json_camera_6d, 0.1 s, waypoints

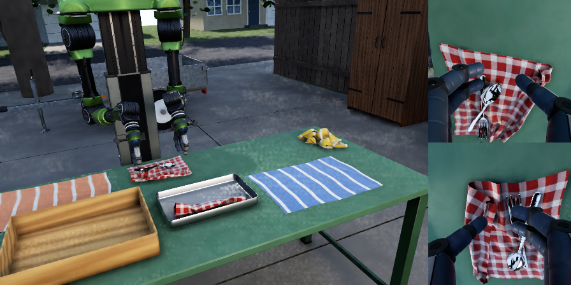R -330 90 1404, 8 94 32, -34 -28 90, 30, tips 0 -24 146, 12 23 147, -12 22 146. L -144 34 1478, 6 93 37, 45 31 -84, 39, tips 0 29 145, 12 -28 146, -12 -28 146. Base. Camera 673, -5 -92 -39
{"right": {"position": [-0.330, 0.090, 1.404], "rotation": [-0.937, 0.178, -0.301, -0.342, -0.278, 0.898], "gripper": 0.030, "thumb": [0.000, -0.024, 0.146], "index": [0.012, 0.023, 0.147], "middle": [-0.012, 0.022, 0.146]}, "left": {"position": [-0.144, 0.034, 1.478], "rotation": [0.893, -0.212, 0.397, 0.447, 0.308, -0.840], "gripper": 0.039, "thumb": [0.000, 0.029, 0.145], "index": [0.012, -0.028, 0.146], "middle": [-0.012, -0.028, 0.146]}, "base": [0.000, 0.000, 0.000]}

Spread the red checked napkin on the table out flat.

{"right": {"position": [-0.330, 0.090, 1.405], "rotation": [-0.936, 0.183, -0.300, -0.341, -0.267, 0.902], "gripper": 0.030, "thumb": [0.000, -0.024, 0.146], "index": [0.012, 0.022, 0.146], "middle": [-0.012, 0.023, 0.147]}, "left": {"position": [-0.129, 0.048, 1.447], "rotation": [0.906, -0.206, 0.369, 0.420, 0.348, -0.838], "gripper": 0.039, "thumb": [0.000, 0.030, 0.145], "index": [0.012, -0.029, 0.147], "middle": [-0.012, -0.029, 0.147]}, "base": [0.000, 0.000, 0.000]}
